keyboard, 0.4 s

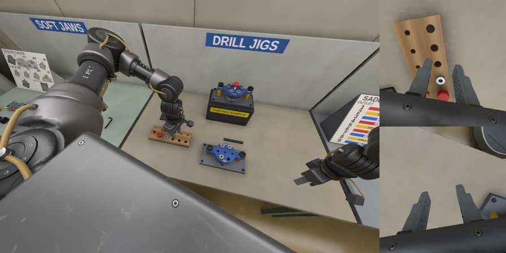R 457 539 127, 1 100 0, -95 1 -32, 40. L -74 584 373, 0 100 -1, -58 0 -82, 33. Base. Head 28 54. Camera 711, 0 81 59, 100 0 0

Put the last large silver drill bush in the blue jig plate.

L> a57 f28 w28 q1
